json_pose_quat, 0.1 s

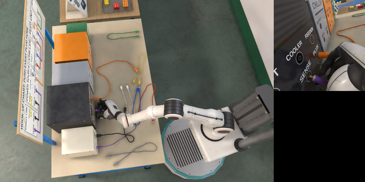R 756 -417 28, 74 -19 -64, -24 -97 0, 15, tips 24 41 155, 24 92 157, 9 62 105, -14 57 94, -30 55 84. Base. Camera 693 146 1683, -15 -35 -93, -94 33 3
{"arm": {"position": [0.756, -0.417, 0.028], "rotation": [0.052, 0.900, -0.108, 0.419], "gripper": 0.015, "thumb": [0.024, 0.041, 0.155], "index": [0.024, 0.092, 0.157], "middle": [0.009, 0.062, 0.105], "ring": [-0.014, 0.057, 0.094], "little": [-0.030, 0.055, 0.084]}, "base": [0.000, 0.000, 0.000]}

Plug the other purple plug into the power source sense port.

{"arm": {"position": [0.756, -0.417, 0.026], "rotation": [0.052, 0.900, -0.109, 0.419], "index": [0.025, 0.092, 0.157], "ring": [-0.014, 0.057, 0.093], "little": [-0.029, 0.055, 0.084]}}
